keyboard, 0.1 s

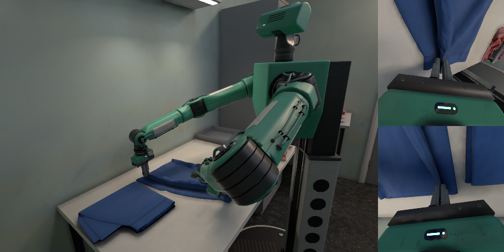R -246 530 936, 8 99 9, -62 12 -78, 2. L 137 533 763, 38 77 50, 48 -63 61, 7. Base. Camera 572, -1 29 96, 100 4 0

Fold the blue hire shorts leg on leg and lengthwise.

R> f2 s1 x2 L> a1 f1 s1 x3
